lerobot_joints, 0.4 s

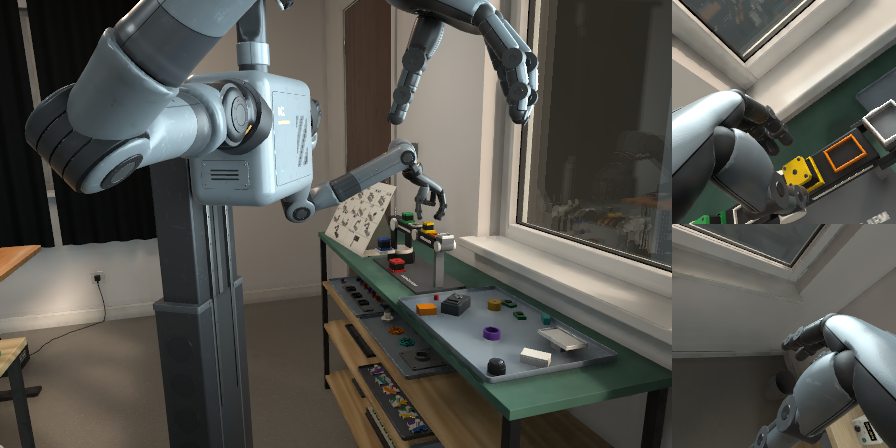R joints 0 81 40 103 -102 95 -165, 456 -441 523, 0 0 -100, 98 -18 0, 96, tips 17 -13 122, 29 106 123, 6 107 125, -18 107 121. L joints -18 26 32 123 27 -85 15, 369 552 222, -6 -4 -100, -85 -52 8, 45, tips 17 -16 124, 26 -78 125, 6 -77 125, -13 -41 66. Torso joints 806. Base. Camera 465 -928 515, -25 94 -21, 97 26 -2
{"right_j1.pos": -0.5, "right_j2.pos": 81.2, "right_j3.pos": 40.4, "right_j4.pos": 102.8, "right_j5.pos": -102.2, "right_j6.pos": 95.0, "right_j7.pos": -165.2, "right_grip.pos": 100, "right_thumb_x.pos": 16.9, "right_thumb_y.pos": -12.7, "right_thumb_z.pos": 121.9, "right_index_x.pos": 29.1, "right_index_y.pos": 106.0, "right_index_z.pos": 123.5, "right_middle_x.pos": 5.6, "right_middle_y.pos": 107.0, "right_middle_z.pos": 124.6, "right_ring_x.pos": -18.0, "right_ring_y.pos": 106.8, "right_ring_z.pos": 121.1, "left_j1.pos": -17.5, "left_j2.pos": 26.4, "left_j3.pos": 32.0, "left_j4.pos": 122.6, "left_j5.pos": 27.2, "left_j6.pos": -85.1, "left_j7.pos": 14.7, "left_grip.pos": 47, "left_thumb_x.pos": 17.0, "left_thumb_y.pos": -16.1, "left_thumb_z.pos": 123.7, "left_index_x.pos": 26.3, "left_index_y.pos": -77.6, "left_index_z.pos": 125.3, "left_middle_x.pos": 5.6, "left_middle_y.pos": -77.1, "left_middle_z.pos": 124.9, "left_ring_x.pos": -13.1, "left_ring_y.pos": -40.6, "left_ring_z.pos": 66.2, "t1.pos": 806.4, "forward.pos": 0.0, "left.pos": 0.0, "turn_left.pos": 0.0}

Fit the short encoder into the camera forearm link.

{"right_j1.pos": -0.5, "right_j2.pos": 81.2, "right_j3.pos": 40.4, "right_j4.pos": 102.8, "right_j5.pos": -102.1, "right_j6.pos": 95.0, "right_j7.pos": -165.2, "right_grip.pos": 100, "right_thumb_x.pos": 16.8, "right_thumb_y.pos": -12.7, "right_thumb_z.pos": 121.9, "right_index_x.pos": 29.1, "right_index_y.pos": 105.9, "right_index_z.pos": 123.5, "right_middle_x.pos": 5.6, "right_middle_y.pos": 107.0, "right_middle_z.pos": 124.6, "right_ring_x.pos": -18.0, "right_ring_y.pos": 106.8, "right_ring_z.pos": 121.1, "left_j1.pos": -16.0, "left_j2.pos": 28.9, "left_j3.pos": 34.3, "left_j4.pos": 124.7, "left_j5.pos": 29.7, "left_j6.pos": -90.0, "left_j7.pos": 15.7, "left_grip.pos": 47, "left_thumb_x.pos": 17.1, "left_thumb_y.pos": -15.6, "left_thumb_z.pos": 123.7, "left_index_x.pos": 26.3, "left_index_y.pos": -77.7, "left_index_z.pos": 125.2, "left_middle_x.pos": 5.6, "left_middle_y.pos": -77.1, "left_middle_z.pos": 124.8, "left_ring_x.pos": -13.3, "left_ring_y.pos": -40.6, "left_ring_z.pos": 66.4, "t1.pos": 806.3, "forward.pos": 0.0, "left.pos": 0.0, "turn_left.pos": 0.0}
